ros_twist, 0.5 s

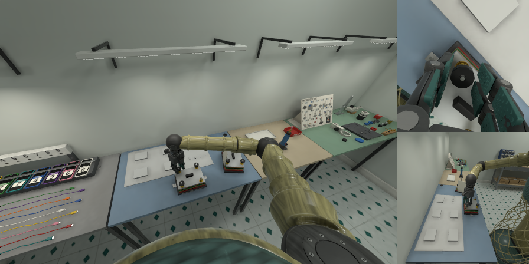R 654 -69 112, 1 0 -100, 47 -88 0, 38. Base. Camera 131 -28 829, 73 -25 -64, -32 -95 0

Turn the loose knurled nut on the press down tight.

twist: {linear: {x: 0.000, y: 0.001, z: 0.001}, angular: {x: -0.01, y: 0.00, z: 1.99}}
gripper: {position: 0.038}
cmd_vel: {linear: {x: 0.000, y: 0.000}, angular: {z: 0.000}}
